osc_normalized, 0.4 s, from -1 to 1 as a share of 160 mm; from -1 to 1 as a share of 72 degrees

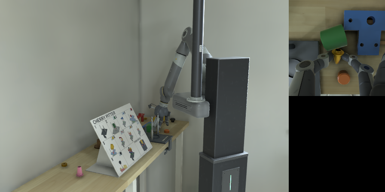R 520 70 26, 20 18 -96, 63 -78 -1, 21, tips 0 -21 176, 30 125 157, 0 23 180, -30 125 157. Base. Camera -1246 993 654, 89 -42 -19, -43 -90 0

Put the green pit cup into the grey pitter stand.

[-0.020, -0.021, 0.125, -0.021, 0.018, -0.001, 0.77, 0.000, 0.013, 0.001, 0.000, 0.000, 0.000, 0.000, 0.000, 0.000, 0.000, 0.000, 0.000, 0.000, 0.000, 0.000]
